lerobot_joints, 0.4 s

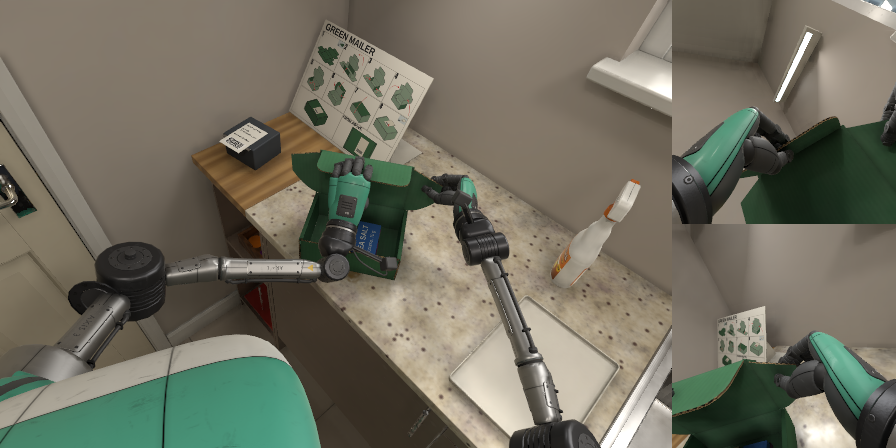R joints 55 36 -46 75 44 -22 72, 727 -153 1095, 49 74 -47, 87 -42 26, 0, tips 15 38 124, 21 51 125, 4 52 126, -12 54 122, -28 49 109. L joints 75 16 -94 78 -46 -74 112, 675 -15 1145, 98 2 -21, -21 -1 -98, 0, tips 15 -38 124, 21 -51 126, 4 -52 124, -13 -51 121, -28 -56 109. Torso joints 326. Base. Camera 42 -91 1708, 64 13 -76, 26 -96 5
{"right_j1.pos": 55.1, "right_j2.pos": 36.1, "right_j3.pos": -46.2, "right_j4.pos": 75.3, "right_j5.pos": 44.0, "right_j6.pos": -21.8, "right_j7.pos": 72.3, "right_grip.pos": 0, "right_thumb_x.pos": 15.3, "right_thumb_y.pos": 37.8, "right_thumb_z.pos": 124.0, "right_index_x.pos": 21.4, "right_index_y.pos": 51.3, "right_index_z.pos": 124.7, "right_middle_x.pos": 4.3, "right_middle_y.pos": 51.9, "right_middle_z.pos": 125.5, "right_ring_x.pos": -12.3, "right_ring_y.pos": 54.4, "right_ring_z.pos": 121.5, "right_little_x.pos": -28.3, "right_little_y.pos": 49.2, "right_little_z.pos": 108.9, "left_j1.pos": 75.1, "left_j2.pos": 15.8, "left_j3.pos": -93.9, "left_j4.pos": 78.2, "left_j5.pos": -45.6, "left_j6.pos": -73.7, "left_j7.pos": 111.8, "left_grip.pos": 0, "left_thumb_x.pos": 14.7, "left_thumb_y.pos": -38.5, "left_thumb_z.pos": 123.7, "left_index_x.pos": 21.0, "left_index_y.pos": -51.4, "left_index_z.pos": 125.8, "left_middle_x.pos": 3.6, "left_middle_y.pos": -52.0, "left_middle_z.pos": 123.5, "left_ring_x.pos": -13.1, "left_ring_y.pos": -51.4, "left_ring_z.pos": 121.0, "left_little_x.pos": -27.7, "left_little_y.pos": -55.7, "left_little_z.pos": 108.8, "t1.pos": 326.1, "forward.pos": 0.0, "left.pos": 0.0, "turn_left.pos": 0.0}

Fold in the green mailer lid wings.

{"right_j1.pos": 55.1, "right_j2.pos": 36.0, "right_j3.pos": -46.0, "right_j4.pos": 75.3, "right_j5.pos": 43.9, "right_j6.pos": -21.9, "right_j7.pos": 72.5, "right_grip.pos": 0, "right_thumb_x.pos": 17.2, "right_thumb_y.pos": 55.3, "right_thumb_z.pos": 117.0, "right_index_x.pos": 19.9, "right_index_y.pos": 44.2, "right_index_z.pos": 121.4, "right_middle_x.pos": 4.9, "right_middle_y.pos": 44.0, "right_middle_z.pos": 121.5, "right_ring_x.pos": -11.8, "right_ring_y.pos": 50.9, "right_ring_z.pos": 120.4, "right_little_x.pos": -23.1, "right_little_y.pos": 50.5, "right_little_z.pos": 107.9, "left_j1.pos": 74.5, "left_j2.pos": 15.8, "left_j3.pos": -93.5, "left_j4.pos": 78.8, "left_j5.pos": -44.0, "left_j6.pos": -73.8, "left_j7.pos": 110.4, "left_grip.pos": 0, "left_thumb_x.pos": 14.7, "left_thumb_y.pos": -39.9, "left_thumb_z.pos": 123.3, "left_index_x.pos": 21.0, "left_index_y.pos": -50.5, "left_index_z.pos": 125.4, "left_middle_x.pos": 3.7, "left_middle_y.pos": -52.1, "left_middle_z.pos": 123.6, "left_ring_x.pos": -13.0, "left_ring_y.pos": -51.4, "left_ring_z.pos": 121.1, "left_little_x.pos": -27.3, "left_little_y.pos": -55.8, "left_little_z.pos": 108.9, "t1.pos": 326.1, "forward.pos": -0.1, "left.pos": 0.0, "turn_left.pos": 0.0}
